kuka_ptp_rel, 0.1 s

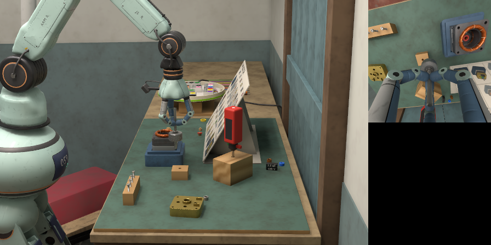R joints 7 23 107 0 44 -57, 468 -59 172, 1 -1 -100, 65 76 0, 2, tips 0 -9 132, 7 4 132, -8 5 132. Torso joints 306. Base. Camera 614 -1718 693, -7 95 -29, 100 6 -2

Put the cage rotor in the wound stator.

PTP_REL {A1 -2.67, A2 -1.84, A3 1.58, A4 -0.37, A5 0.25, A6 2.92}
GRIP(6.9)
